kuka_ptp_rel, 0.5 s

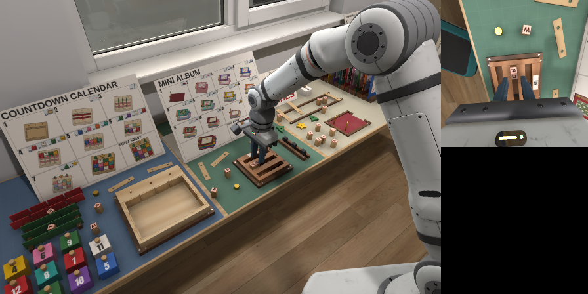R joints -25 35 101 0 44 86, 555 233 806, 0 1 -100, 88 48 0, 27. Torso joints 396. Base. Camera -94 394 1416, 76 -4 -65, -8 -100 -3

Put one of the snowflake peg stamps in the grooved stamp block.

PTP_REL {A1 0.03, A2 -0.39, A3 -0.08, A4 0.00, A5 0.48, A6 -0.03}
SET_torso({t1 45.9})
